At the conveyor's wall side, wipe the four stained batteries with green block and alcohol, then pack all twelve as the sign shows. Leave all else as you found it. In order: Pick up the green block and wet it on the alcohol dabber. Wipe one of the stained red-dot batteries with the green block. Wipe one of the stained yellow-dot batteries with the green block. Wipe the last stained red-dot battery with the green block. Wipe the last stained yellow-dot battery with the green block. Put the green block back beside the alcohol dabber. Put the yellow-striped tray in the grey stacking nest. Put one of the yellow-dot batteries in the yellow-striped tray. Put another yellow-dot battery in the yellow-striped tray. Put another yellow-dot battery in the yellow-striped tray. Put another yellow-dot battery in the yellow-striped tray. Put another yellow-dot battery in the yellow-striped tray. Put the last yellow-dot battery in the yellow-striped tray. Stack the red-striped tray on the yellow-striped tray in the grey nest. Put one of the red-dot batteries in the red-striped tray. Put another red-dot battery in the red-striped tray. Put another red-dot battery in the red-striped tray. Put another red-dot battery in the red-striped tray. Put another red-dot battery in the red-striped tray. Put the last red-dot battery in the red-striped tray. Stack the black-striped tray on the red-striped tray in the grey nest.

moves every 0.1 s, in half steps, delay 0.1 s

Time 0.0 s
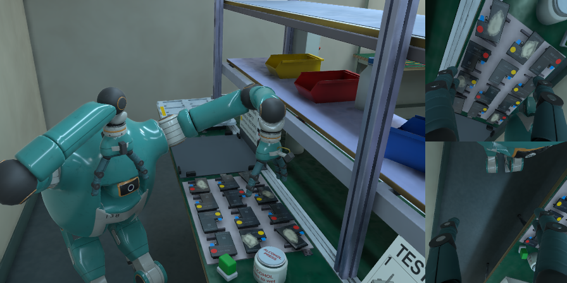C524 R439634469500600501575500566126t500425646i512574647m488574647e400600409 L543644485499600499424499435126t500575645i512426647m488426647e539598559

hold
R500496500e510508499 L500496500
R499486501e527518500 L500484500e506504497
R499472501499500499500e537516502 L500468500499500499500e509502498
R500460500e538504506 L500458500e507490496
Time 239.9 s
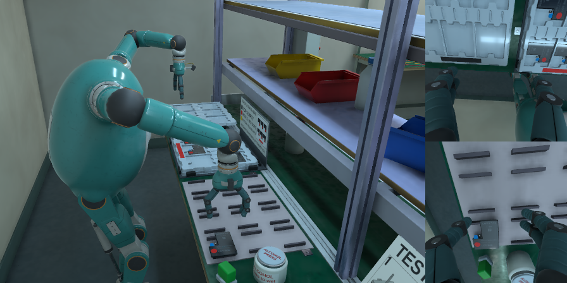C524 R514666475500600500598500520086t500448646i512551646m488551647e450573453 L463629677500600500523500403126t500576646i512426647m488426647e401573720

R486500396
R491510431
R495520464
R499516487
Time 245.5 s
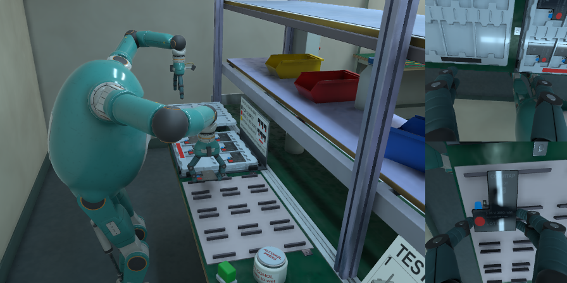C524 R498665536502600500597498523070t500454645i512542646m488541646e475588463 L463629677500600500523500403126t500576646i512426647m488426647e401573720

R483500618e580542596
R483500618
R485500617
R483506612499500498500
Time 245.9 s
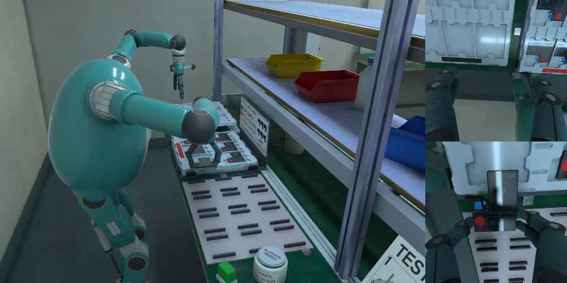C524 R494665562501600501597498523070t500454645i512542646m488541646e493598483 L463629677500600500523500403126t500576646i512426647m488426647e401573720

R487506584497498493500
R490510553493498488500
R495512526492500486500
R498510507493500488500
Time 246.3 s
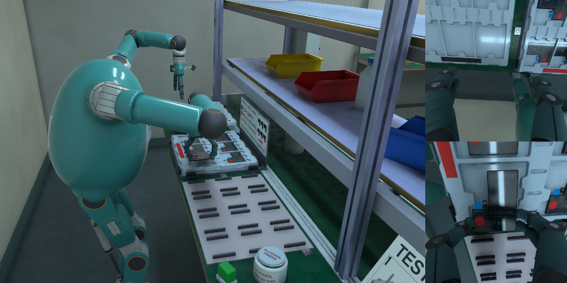C524 R491667578507600497597493524070t500454645i512542646m488541646e502603504 L463629677500600500523500403126t500576646i512426647m488426647e401573720

R500504500
hold
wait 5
R499502498
hold
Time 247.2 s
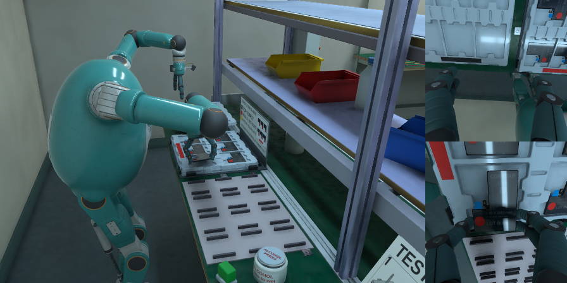C524 R491668578511599495596490524070t500454645i512542646m488541646e503604508 L463629677500600500523500403126t500576646i512426647m488426647e401573720

hold
hold
R501502504504500500500
R503506507509498501500
R505508509511498502500
